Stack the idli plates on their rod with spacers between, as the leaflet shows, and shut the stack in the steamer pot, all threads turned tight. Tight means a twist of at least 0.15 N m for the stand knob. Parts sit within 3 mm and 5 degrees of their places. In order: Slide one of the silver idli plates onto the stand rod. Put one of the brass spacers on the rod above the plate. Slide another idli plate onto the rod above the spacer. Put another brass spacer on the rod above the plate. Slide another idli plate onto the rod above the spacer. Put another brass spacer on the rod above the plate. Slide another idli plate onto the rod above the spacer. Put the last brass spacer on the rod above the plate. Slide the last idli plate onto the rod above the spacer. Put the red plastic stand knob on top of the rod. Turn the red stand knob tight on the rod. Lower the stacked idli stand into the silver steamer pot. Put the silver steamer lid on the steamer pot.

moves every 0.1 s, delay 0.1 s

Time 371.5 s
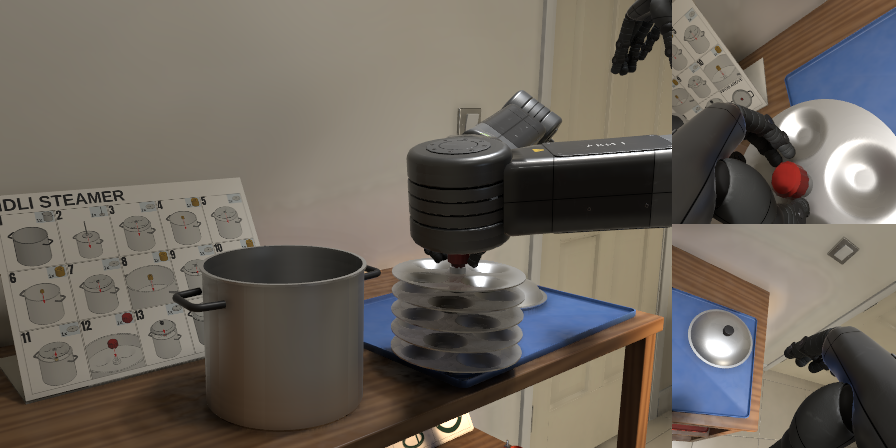C510 R620487517500600500466500594096t515488623i521606624m504606625r487607622l472604602e694479511 L545557492500600501582500443036t515479624i523428625m506427625r490460566l478461560e530522408

L501499499499505500500t500501500i500504500m500504500
L500499499499530500500m500504500
L500499498499548500500i500504500m500504500
L501499498500555500500i500504500m500504500
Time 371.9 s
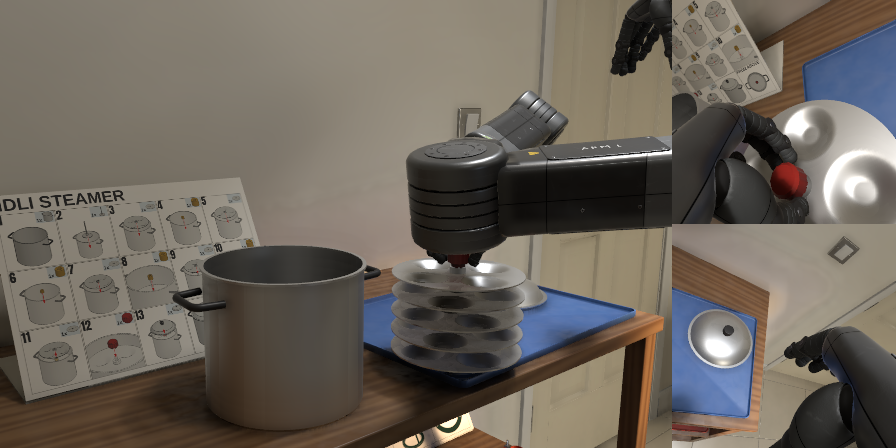C510 R619487517500600500466500594096t515488623i521606624m504606625r487607622l472604602e694479510 L545557493500600500583500445031t515479624i523433625m506433625r490460566l478461560e530523409

L502498499500556500500i500504500m500504500
L502498500500554500500i500499500m500504500
L503499500501552499500t500499500i500501500m500499500
L502499499501552499500t500493499i500504499m500502499r500499499l501500499
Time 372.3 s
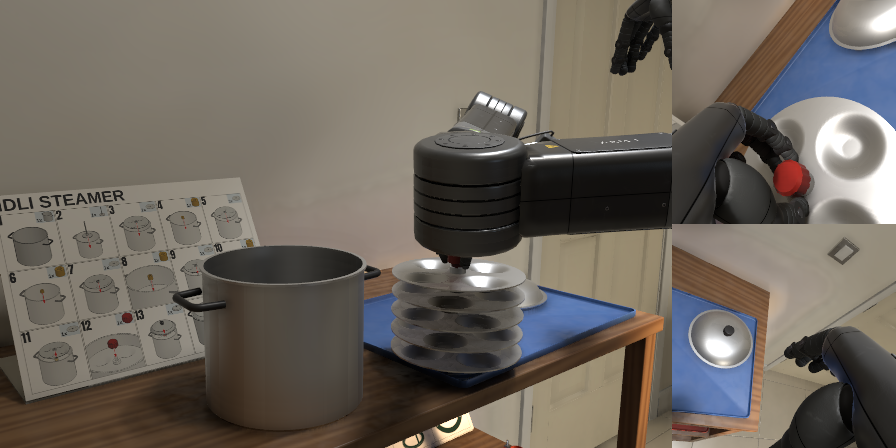C510 R619487516500600500466500594096t515488623i521606624m504606625r487607622l472604602e694479511 L544557492499600499525499403029t515479624i524434626m506437625r490460566l478461560e531520394

L502499499501551499500t501487498i499508498m500505498r500500497l501500497e499499506
L502499499500551499500t501483496i499511497m500508497
L501498499500553499500r500500497l501500497
L501499499500557499500t501485496i498512497m500509497r500500497
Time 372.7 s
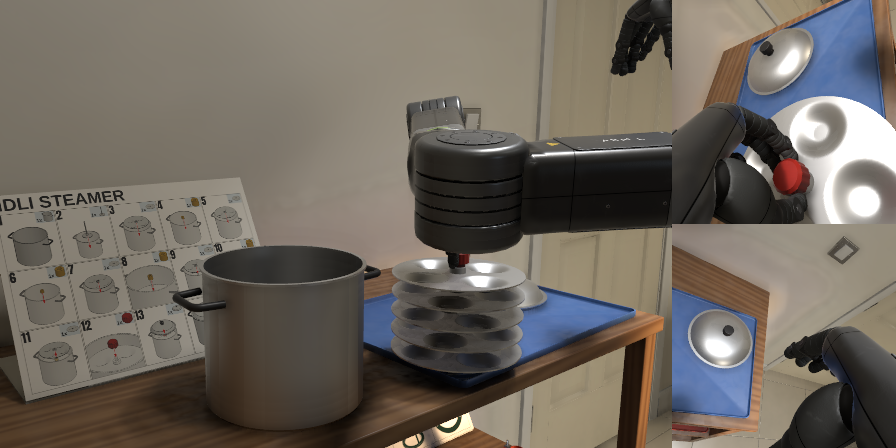C510 R620487517500600500466500594096t515488623i521606624m504606625r487607622l472604602e694479511 L545557493499600500458499409024t515475624i524433626m506437625r490460564l479461558e530519396

L501499499500560500500l501500498
L501499498500561500500r500500497l500500498
L501499498500554500500t501493499i499506499m500504499r500500499l500500499
L501499499500544500500t500499500i501500500m500500499r500500501l500500501
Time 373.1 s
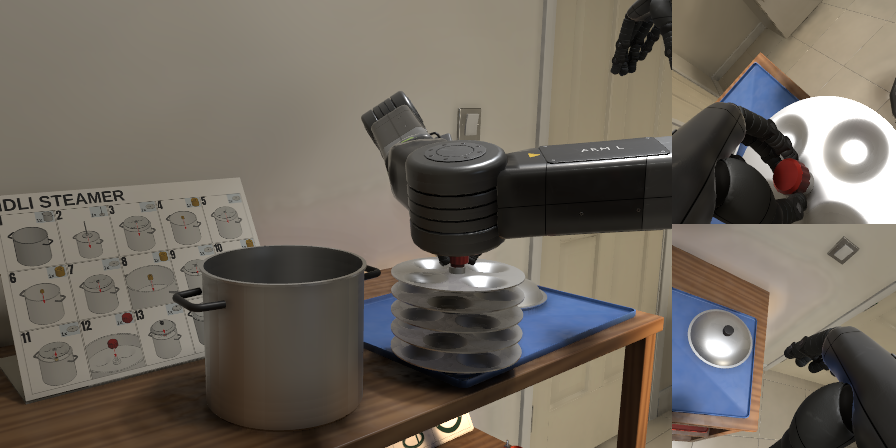C510 R620487517500600500466500594096t515488623i521606624m504606625r487607622l472604602e694479511 L545557493500600500406500466024t515474624i524434626m507437625r490461560l479460555e531524413

Lt500501500i500499500m500499500
L500499498499497501500t500502500i500499500m500499500
L499499498499471501500t500503500i500499500m500499500e493495474
L500499498500452501500t500503500i500498499m500499499
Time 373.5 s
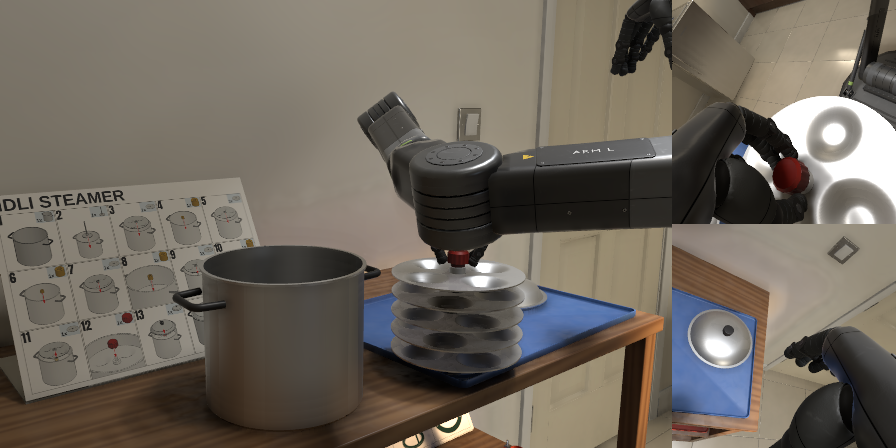C510 R620487517500600500466500594096t515488623i521606624m504606625r487607622l472604602e694479510 L545557493500600500400500500028t515476624i524431626m507434626r490461561l479460556e533525423

L500499498500442500500t500504500i500495499m500494499r500500502l500500502
L501498499501439500500t500502500i499495499m500494499
L502498500501441500500i499498500m499495499r500500502
L503497501501445500500m500498500r500500502l500500502
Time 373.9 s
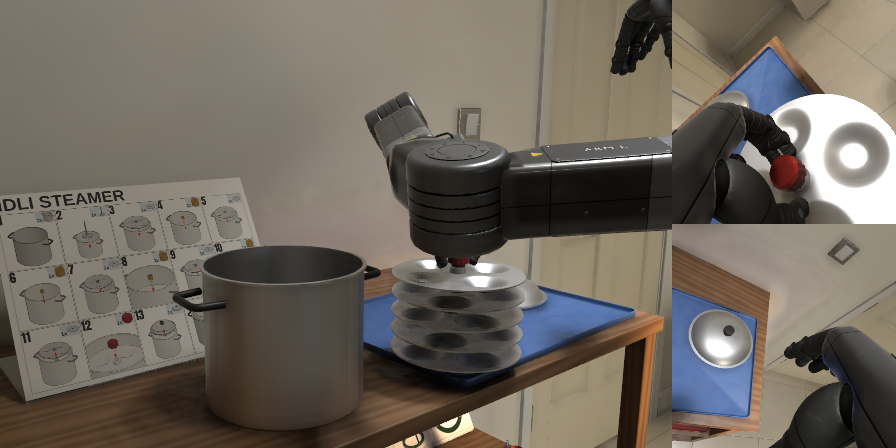C510 R619487516501600500466500594096t515488623i521606624m504606625r487607622l472604602e694479510 L544558492499600499423499436038t515479624i524426625m507427625r490461563l478460557e530522404

L503498500501448500500m500501500
L503498500502449500500i500501500
L503498500502449500500r500499501
L502498500501449500500r500499501
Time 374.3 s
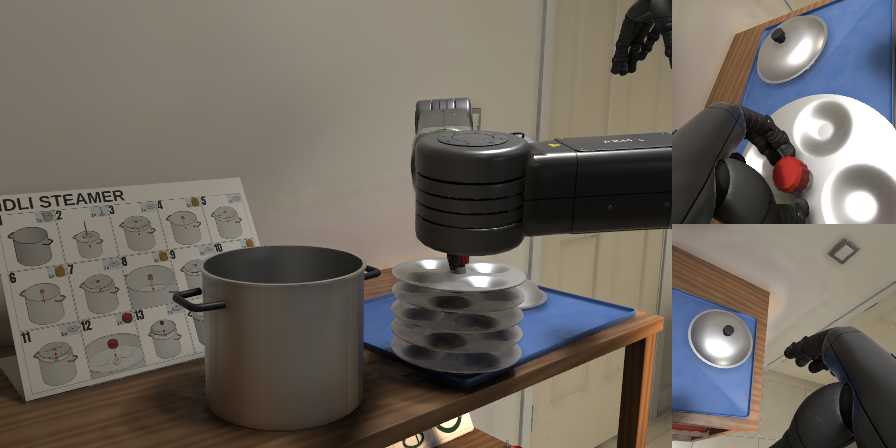C510 R620487517500600500466500594096t515488623i521606624m504606625r487607622l472604602e694479511 L544558492500600499485499401038t515480624i524426625m506426625r490461565l478460559e531519393

L502498500500448500500
L502498501500446500500e498504529
L501498501500443500500
L501498501500446501500t500496501i500505500m500504501
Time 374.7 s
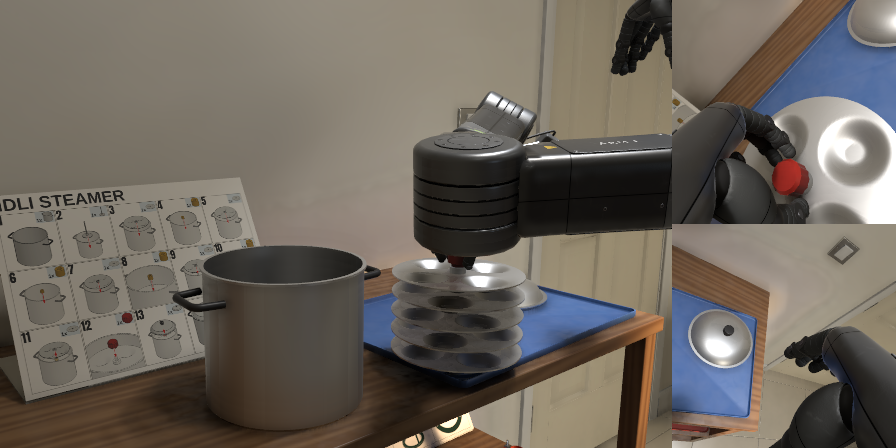C510 R619487516500600500466500594096t515488623i521606624m504606625r487607622l472604602e694479511 L545558492501600499553499415038t515480624i524427625m506427625r490460566l478460559e530520398

L502499500500455501500
L502499500500469501500t500495500i500505500m500505500
L501499499499485501500t500501500i500505500m500506500
L501499499499495500500i500505500m500506500
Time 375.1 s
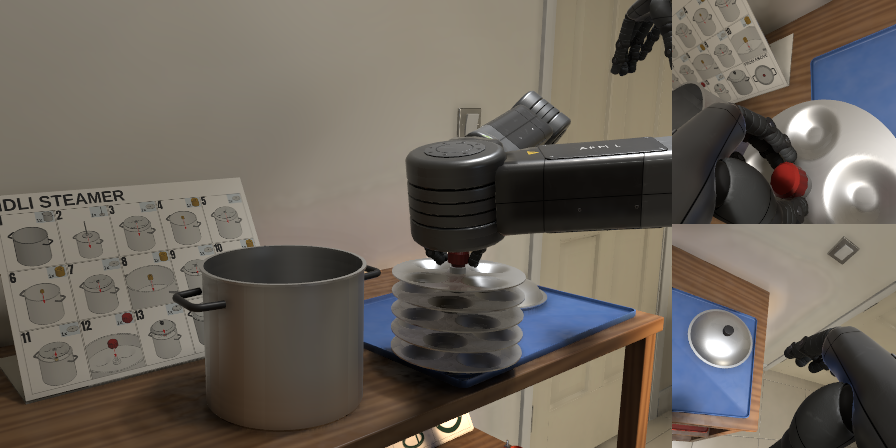C510 R620487517500600500466500594096t515488623i521606624m504606625r487607622l472604602e694479510 L545557492500600501592500461032t514478625i524432625m506431626r490460566l478460559e531523413

Li500506500m500505500
Li500506500m500506500
Lt501496499i500501499m500501499
Lt501489498i499503498m500503498r500500499
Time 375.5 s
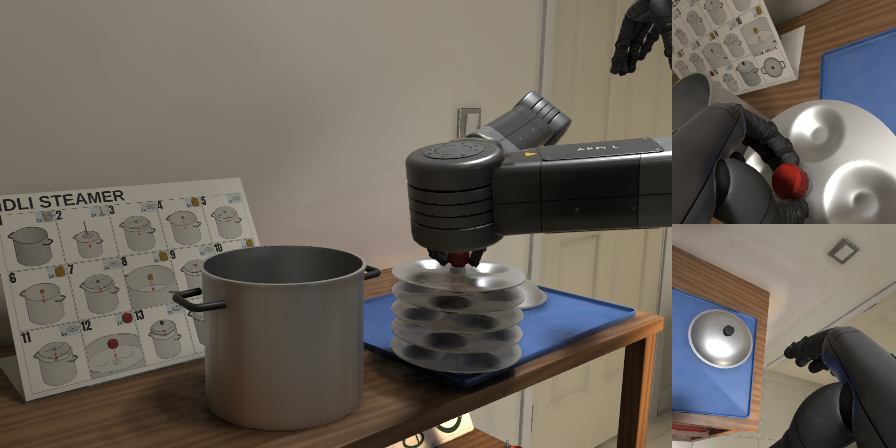C510 R619487517501600500466500594096t515488623i521606624m504606625r487607622l472604602e694479510 L544557492500600500594500465028t514480625i524437626m506437626r490460566l478460559e531523415

L503500499500501500500t502479495i499508497m499507496r500500497l501500498
L502502499500504500500t503472492i498513496m499512495
L501505500500510500500i498514496m499513495r500500497l501500497
L501507500500517500500t503472491i497515495m500514494r500500497
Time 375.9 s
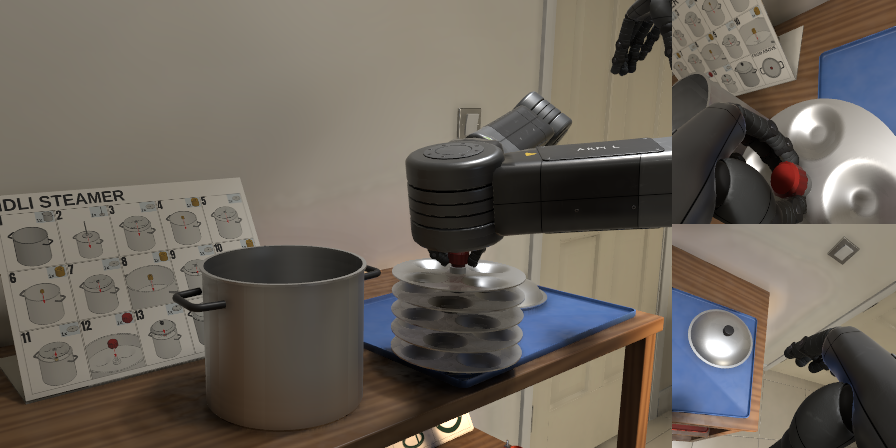C510 R620487517500600500466500594096t515488623i521606624m504606625r487607622l472604602e694479511 L545558492500600500593500463024t514476624i524436625m506437625r490460564l479460558e531523414

L501508499499525500500t504469489i497516494m500514493r500500497l500500498
L501508499499532500500t505465487i497518494m499516493r500500497l500500498
L501508499499537500500t505464486i498519493r500500497l500499498
L501508499499539500500m499516493l500499498
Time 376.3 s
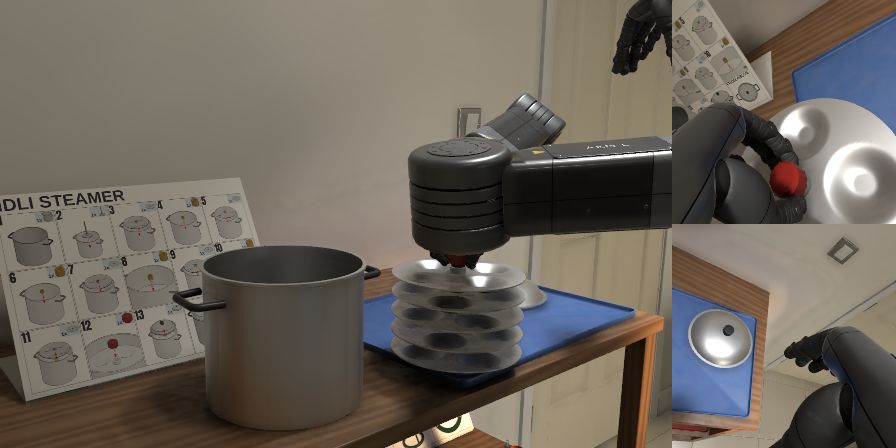C510 R620487516500600500466500594096t515488623i521606624m504606625r487607622l472604602e694479510 L545558492500600501578501437023t514476624i523437625m506438624r490460560l479460555e530522406

L501508499499539499500r500499498l500499498
L500508499499539499500
L500508499499537500500
L500509499499535500500r499499499l500499498
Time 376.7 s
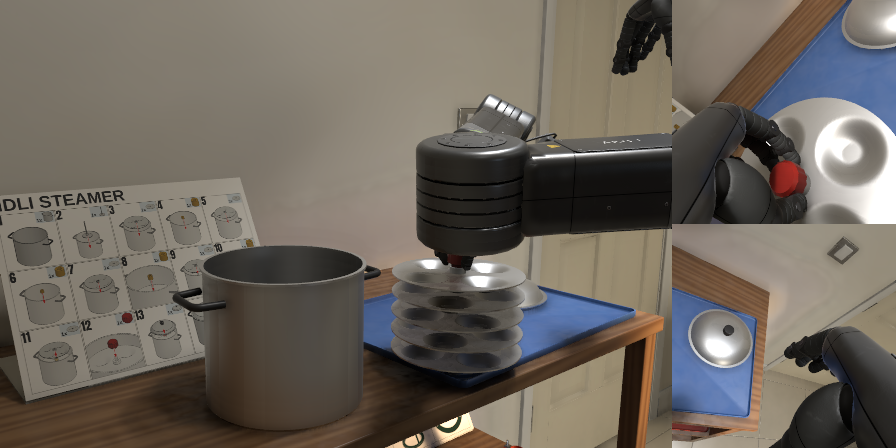C510 R620487516500600500466500594096t515488623i521606624m504606625r487607622l472604602e693479510 L545558492500600500536500407022t515475624i525437625m505438624r490459558l478459552e530520395

L500509499499532500500
L500509499499531500500
L499509499499531500500t502465487r500498499
L499510499499532500500
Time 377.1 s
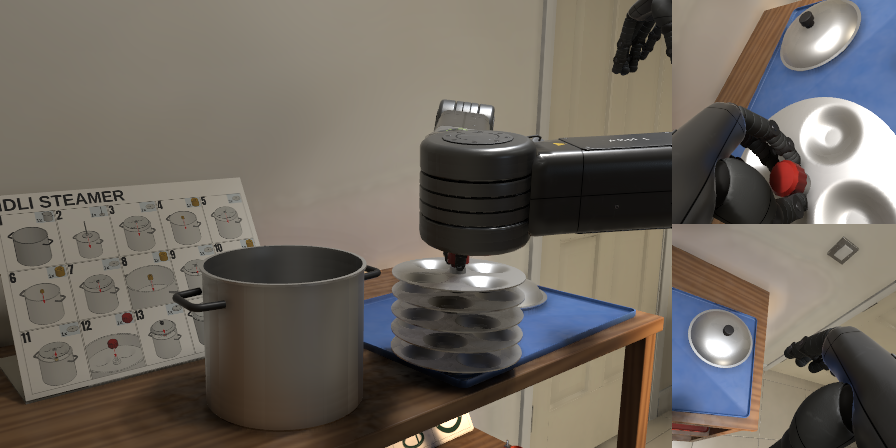C510 R620487516500600500466500594096t515488623i521606624m504606625r487607622l472604602e693479510 L545558492499600500492500400022t516475624i525437625m505438624r490458557l478458551e531519392

L499509499499531500500t503464486i496518493
L499509499499531500500
L499510499499531500500
L499509499499531500500
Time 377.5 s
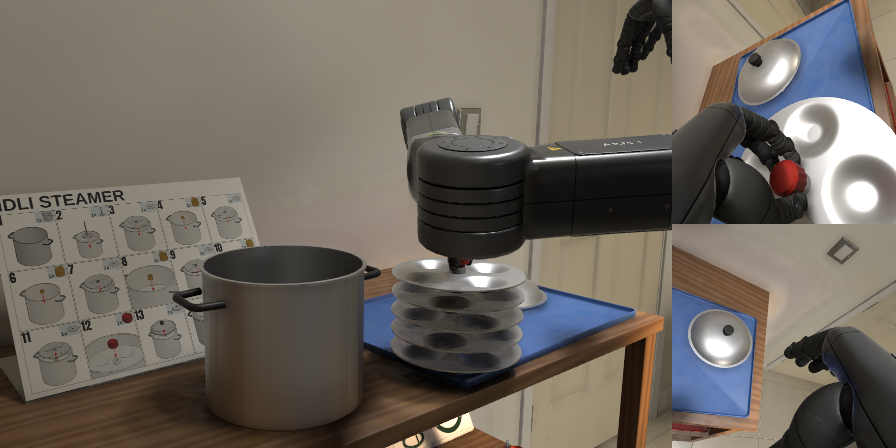C510 R620487516500600500466500594096t515488623i521606624m504606625r487607622l472604602e693479510 L545558492500600501452500412022t516475624i525437625m505438625r490457556l478458550e530521396

L498509499499531500500
L498510499499531500500
L498509499499531500500
L498509499498532500500
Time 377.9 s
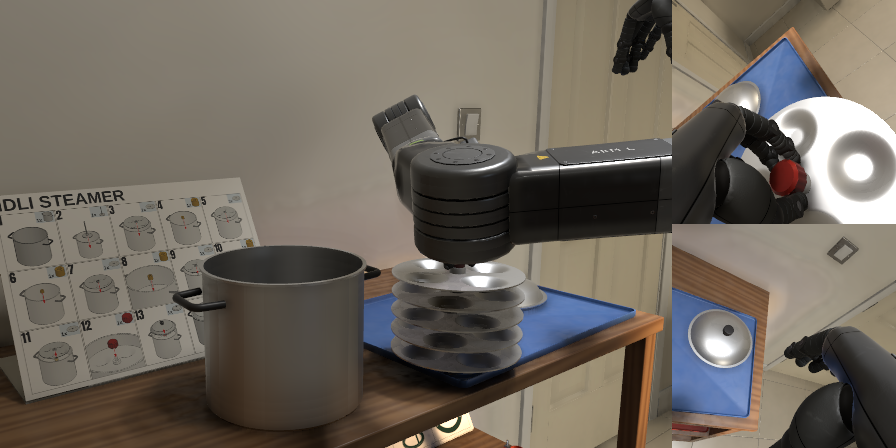C510 R620487516500600500466500594096t515488623i521606624m504606625r487607622l472604602e693479510 L545558492500600501421501439022t516474624i526436625m505438625r490457556l478458550e530524405

L498510499498532501500
L498510499499531501500
L498509499499526501500
hold
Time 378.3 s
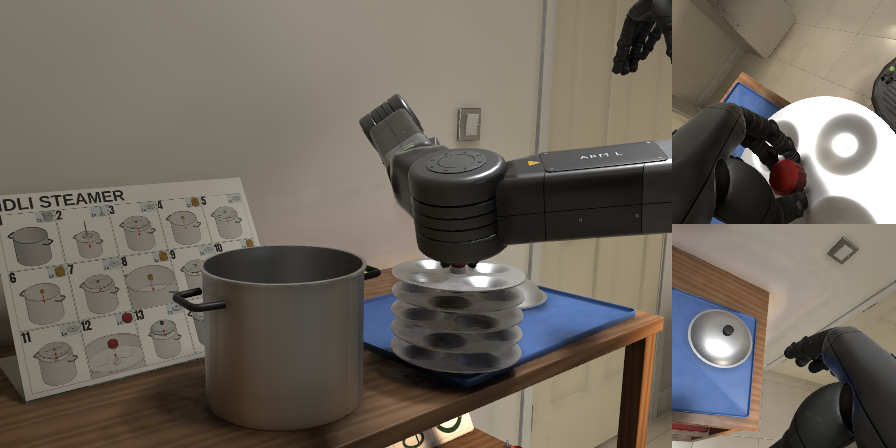C510 R620487516500600500466500594096t515488623i521606624m504606625r487607622l472604602e693479510 L546558492500600501403500477022t516474624i526436625m505438625r490457556l478458550e532526417

L498509500498505500500
L498509500499501500500
hold
hold
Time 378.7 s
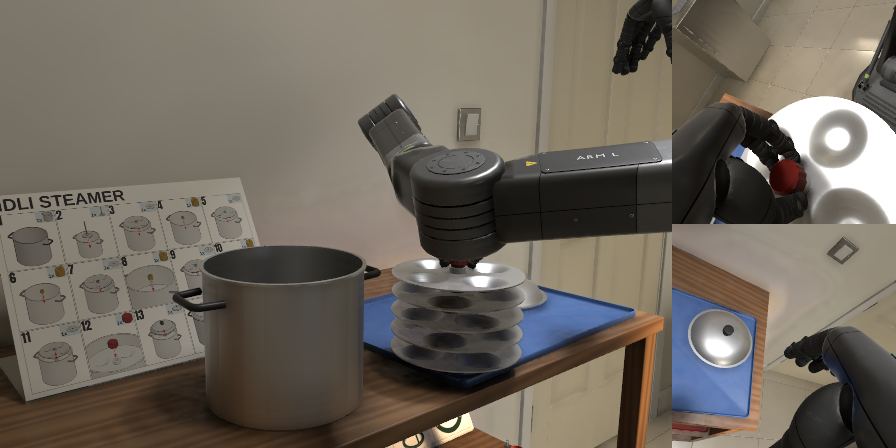C510 R620487516500600500466500594096t515488623i521606624m504606625r487607622l472604602e693479510 L546558492501600501400501490022t516474624i526436625m505438625r490457556l478458550e533527421

L500497500t502471490i496515495m501513494
L501495500499498501500t501489497i498506498m500505498
L501496500499488500500t500501500i501500500m499500500
L501496499500476500500i501500500m499500500
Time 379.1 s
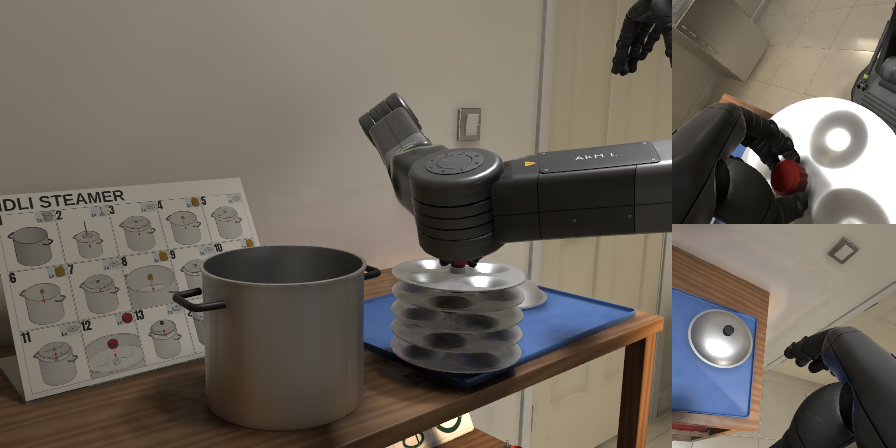C510 R619487517500600500466500594096t515488623i521606624m504606625r487607622l472604602e693479510 L546558492500600500401500490024t517475624i525435626m505437625r490457556l478458550e533527421

L501497499500461500500t499502500i500499500m500499500
L501497499501451501500i499499499m500499499
L501498499501445500500t500504499i499495499m500495499r500501501l500500501
L501498499501444500500t500505500i499493500m501492500r500502504l500502504
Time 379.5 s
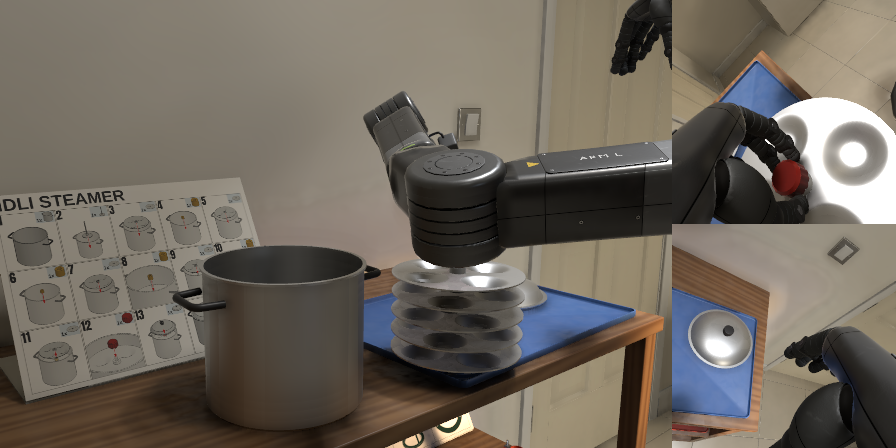C510 R619487517500600500466500594096t515488623i521606624m504606625r487607622l472604602e694479510 L545557492499600499415499447029t516477624i526433626m504434625r490457556l478458550e531525409

L502498499501445500500t500503500i499495500r500501503l501503504
L502498500501447500500t500500501i499498500r500501506l501501503
L502499500501449500500m501499500l500500502
L502499500501450500500i499500500l500500502
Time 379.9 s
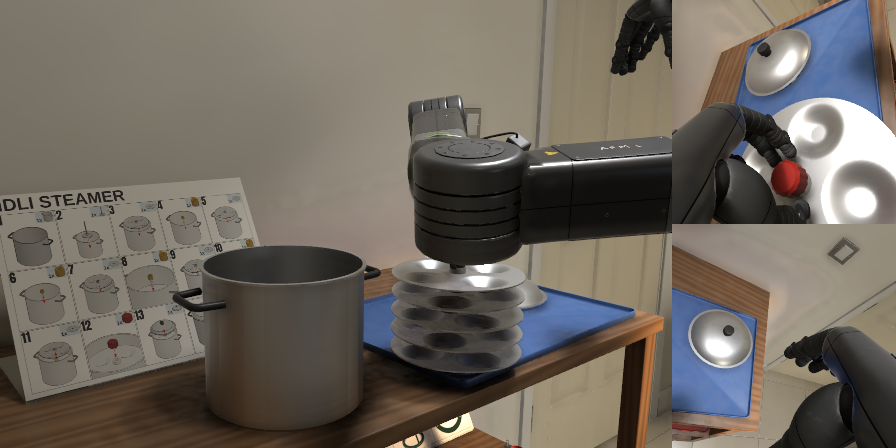C510 R619487516500600500466500594096t515488623i521606624m504606625r487607622l472604602e694479511 L545557492499600499473499404039t516481624i525427625m505427625r490459560l478461554e531521394

L502499500500449500500t499499500r500500502e499500508
L501498500500446500500r500500502l500500502
L501498500500444500500r500500502
L501499500500444500500t500499500r500501502l501500503
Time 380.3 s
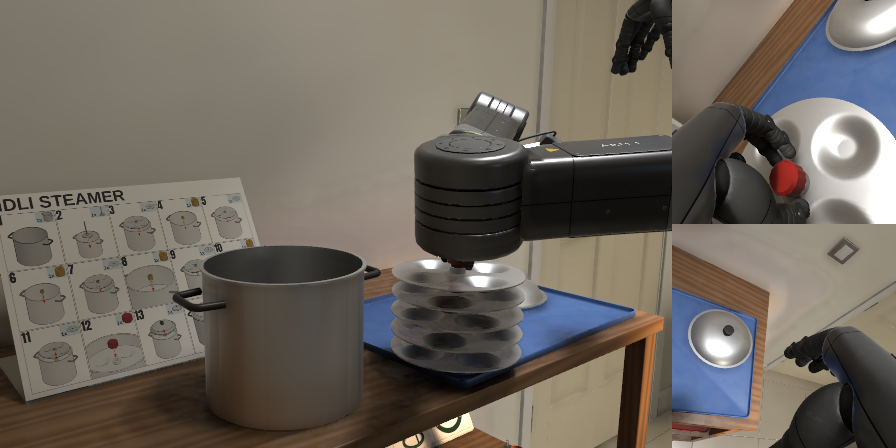C510 R619487516500600500466500594096t515488623i521606624m504606625r487607622l472604602e694479511 L546557492500600499542499409038t515480624i524427625m506427625r490459564l478461557e530521396

L501499501500449501500t500495500i500504500m500505500
L501499500500458501500t500495500e505506542
L501498499499473501500t500495500i500504500m500505500
L501498499t500495500i500504500m500505500
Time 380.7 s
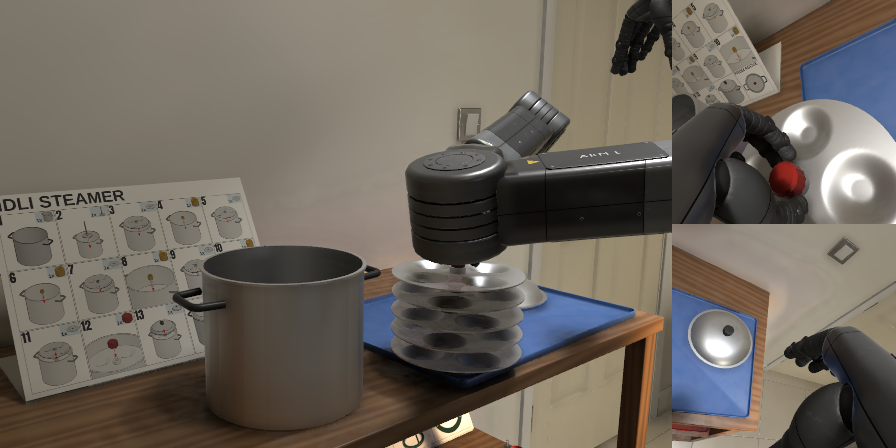C510 R619487517500600500466500594096t515488623i521606624m504606625r487607622l472604602e694479510 L545557493500600501589500455031t515476624i524430625m506431625r490460566l479461560e531525413

L501499499499497500500t501500500i500504500m500505500
Li500504500m500500499
Lt501497499i500499500m500501499
Lt501489498i500502499m500504499r500500499l500500499
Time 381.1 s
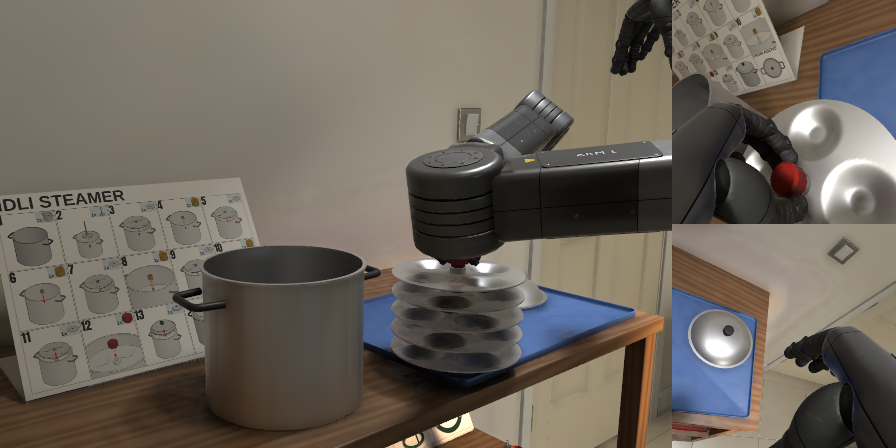C510 R619487516500600500466500594096t515488623i521606624m504606625r487607622l472604602e694479510 L545557492500600500594500465028t515477625i524434625m506433625r490460566l479461560e532525416

Lt501485497i499504499m500507499r500500497l500500497
L502499499t501488498m500506499
L502500499t501488497i499505499m500506498r500500497l501500497
Lt501487497m500507497r500500497
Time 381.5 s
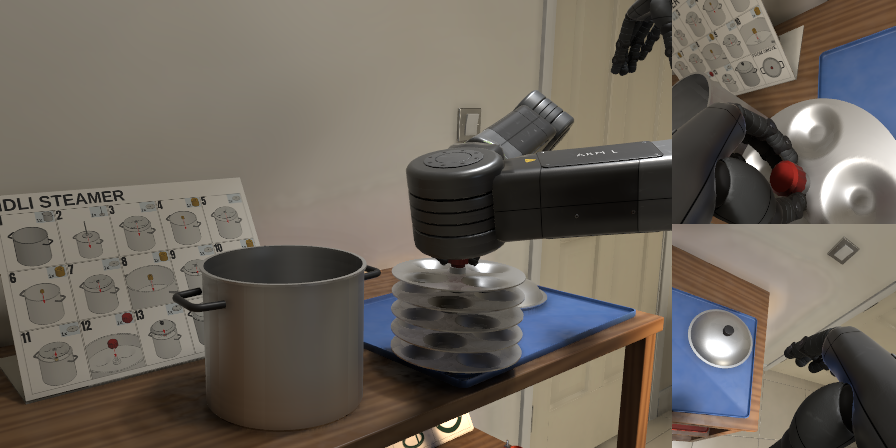C510 R619487517500600500466500594096t515488623i521606624m504606625r487607622l472604602e694479510 L545557492500600500594500465026t515474625i524434625m506433626r490460563l479460557e532525416

Lr500500497l501499498
Lt501486496i499507498m500508497r500500497l500500498
Lt501484496m500509497r500500497l500500498
Lt502478493i499510497m499512496r500499497l500500498
L502503500500503500500t503467487i498516495m499517493l500499498
L502505500500507500500t504465485i497517494m499518492
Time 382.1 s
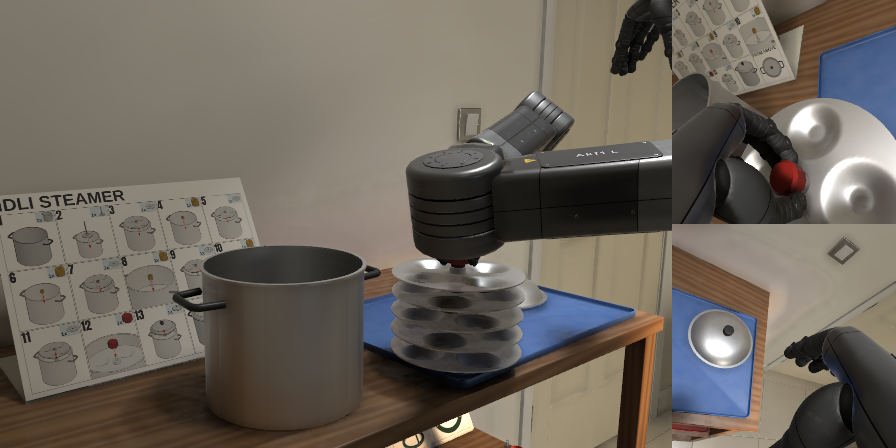C510 R619487517500600500466500594096t515488623i521606624m504606625r487607622l472604602e694479510 L545557492500600500594500465025t515473624i524434625m506433625r490460559l479460553e532525416

L502506499500515500500t504465485m500518492r499499499l500499499
L501506499500522500500l500499499
L501507499499531500500i498517494r500499499
L501507500499536499500
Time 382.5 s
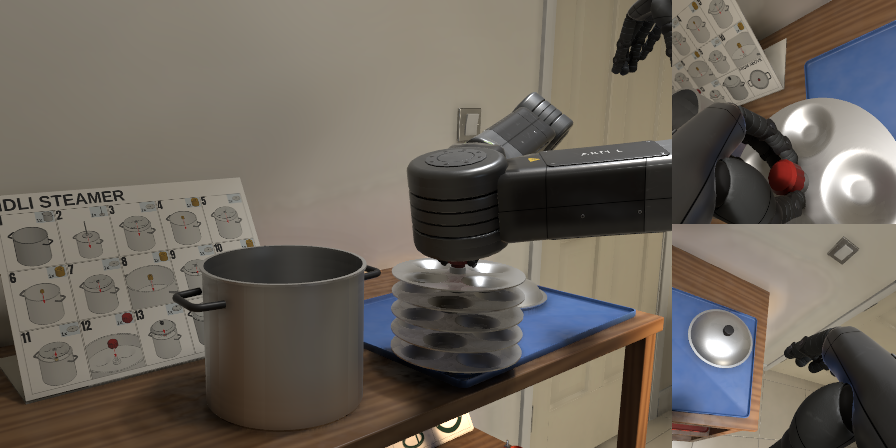C510 R620487516500600500466500594096t515488623i521606624m504606625r487607622l472604602e694479510 L546558492499600501586501449023t515472624i523435625m506434625r490459557l478459552e531525411

L501508500499539499500
L502508500499539500500r500498499
L502507500499539500500
L502508500499539499500
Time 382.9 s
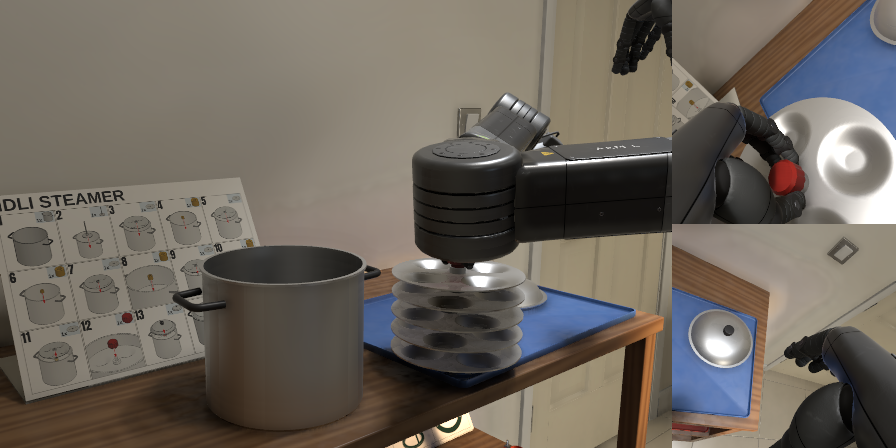C510 R620487516500600500466500594096t515488623i521606624m504606625r487607622l472604602e693479510 L546558492500600500551500414023t515473624i524435625m507434625r490458556l478458551e530522398

L501508500500536499500
L501508500500533500500
L501508500500531500500
L501508501499531500500
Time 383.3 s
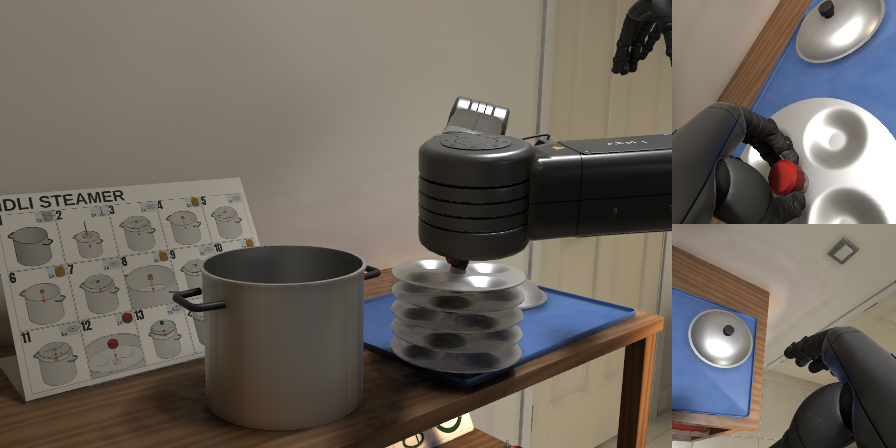C510 R620487516500600500466500594096t515488623i521606624m504606625r487607622l472604602e694479510 L546558492500600501505501400023t514473624i524436624m507434624r490457556l478458551e531520392

L501508501499531500500
L501508501499532500500
L501509501499532499500
L501509501499532500500
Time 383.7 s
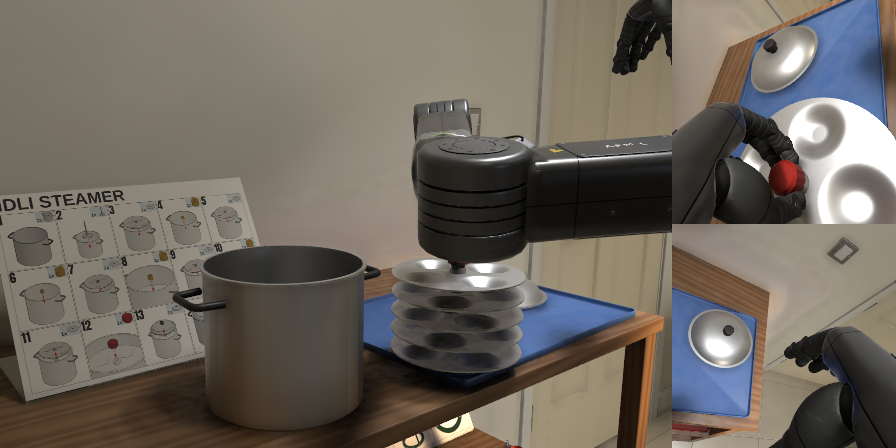C510 R620487516500600500466500594096t515488623i521606624m504606625r487607622l472604602e694479510 L546558492499600501465500406023t515473624i524436624m507434624r490457556l478458551e531521394

L502509501499531500500
L502509501499531500500
L501509501499532500500
L502508501499532500500
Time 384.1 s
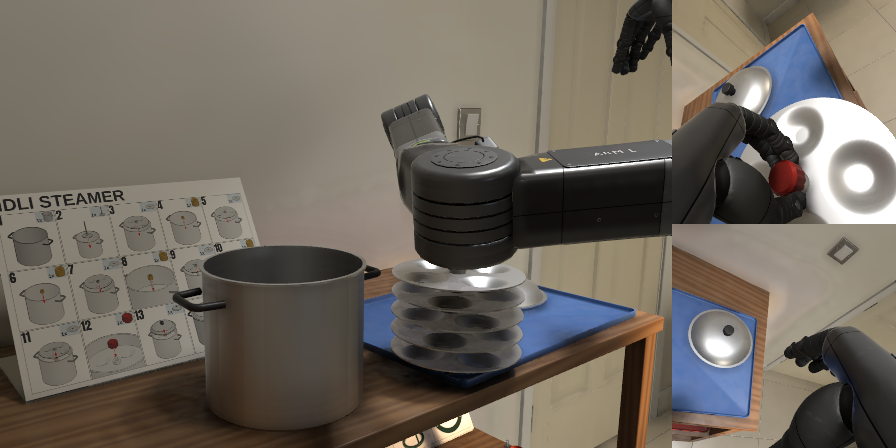C510 R620487516500600500466500594096t515488623i521606624m504606625r487607622l472604602e694479510 L546558492500600501430500428023t515473624i524436624m507435624r490457556l478458551e530524402

L502508501499532500500
L502509501499532500500
L502508501499532500500
L502508500499529500500
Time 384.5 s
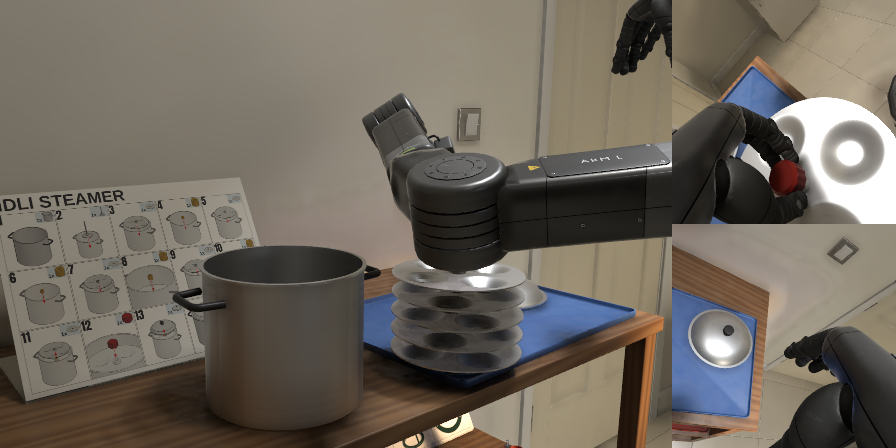C510 R620487516500600500466500594096t515488623i521606624m504606625r487607622l472604602e694479510 L546558492500600501407500464023t517473624i524436624m507435624r490457556l478458551e531527413

L502508500499519500500
hold
Lt501463485m499516494
hold
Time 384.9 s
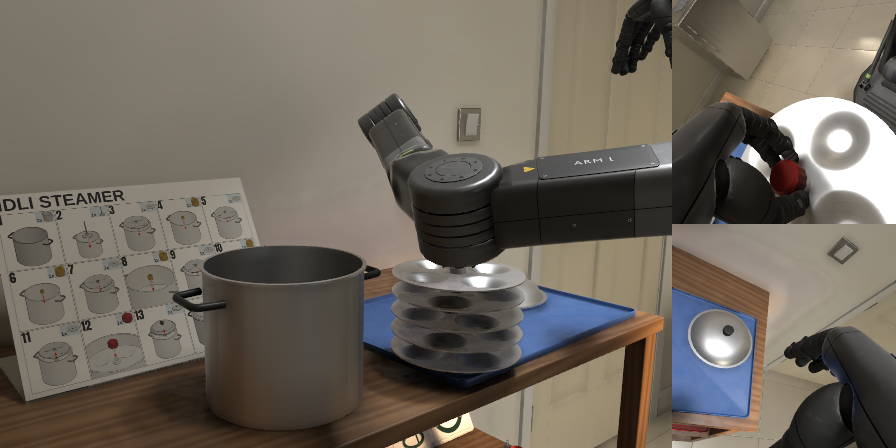C510 R620487517500600500466500594096t515488623i521606624m504606625r487607622l472604602e694479510 L546558492501600500401501489023t518474624i524436624m506436624r490457556l478458551e533528421

L501499500500500500500t501465486i497515495m499515494
Lt500482495i499507498m500507497
L502498500500501500500t500501500i501500500m501500500
L502498499500494501500i501500500m501499500
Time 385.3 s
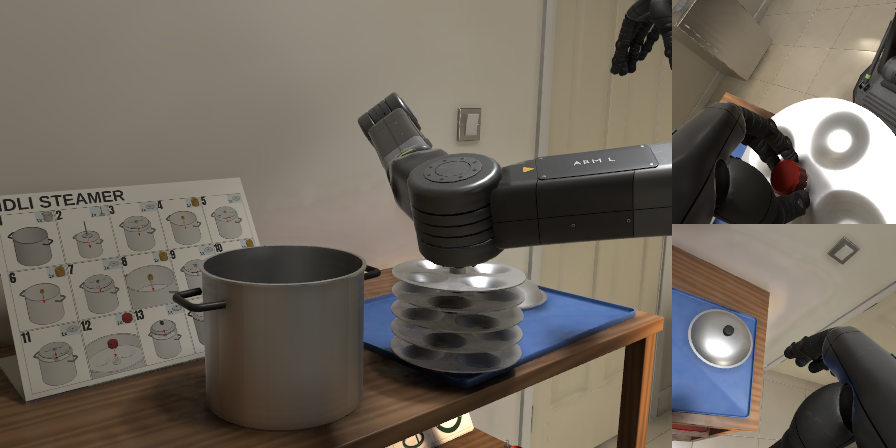C510 R619487517501600500466500594096t515488623i521606624m504606625r487607622l472604602e694479510 L545558492501600500401501489024t519474624i524435625m506435625r490457556l478458551e533528421

L502498499500483501500t499502500i500499500m500499500
L502499499500467500500t499501500i499498500m500498500
L501499499500455500500t500502500i499497500m500497500
L501498499500447500500t499504500i499494500m500495500r500501502l500500502
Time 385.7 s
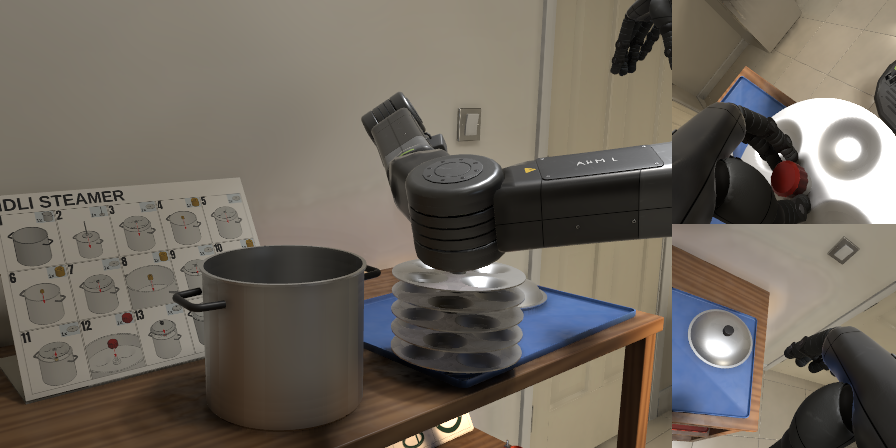C510 R619487517500600500466500594096t515488623i521606624m504606625r487607622l472604602e694479510 L546558492500600499408500460030t518478624i524433625m506433625r490457556l478458551e532528415

L501498499501445500500i500495500m500495500r500502506l500501504
L502498499501445500500t498501500r500502504l501502506
L502498500501447500500r500503504l500501504
L502498500501449500500r500502504
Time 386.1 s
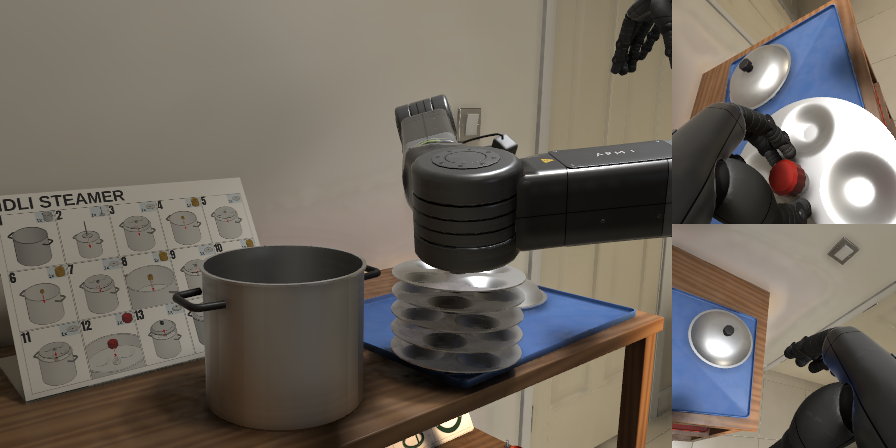C510 R619487516500600500466500594096t515488623i521606624m504606625r487607622l472604602e694479510 L546558492500600499459499409038t516480624i524427625m506428625r490459561l479460556e531524397

L502499500501450500500t499499500l500500502
L502499500500449500500
L501498500500447500500r500499502l501501502e499503517
L501498501500445500500
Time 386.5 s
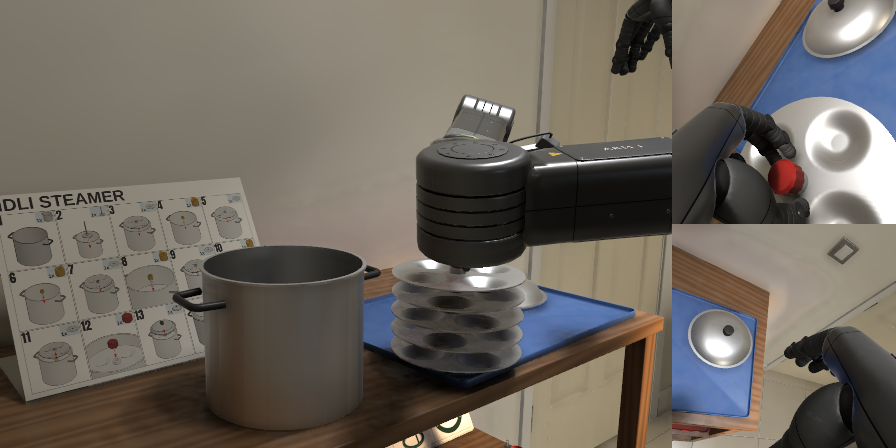C510 R620487516500600500466500594096t515488623i521606624m504606625r487607622l472604602e694479511 L546558492500600499526499403037t515479624i524427625m506428625r490461564l478460558e531522393

L501498501500444501500
L501499501500447501500t500496500i499503501m500503501
L501499500500455501500t500495500m500504501
L501499499499467501500t500495500i500505500m500505500
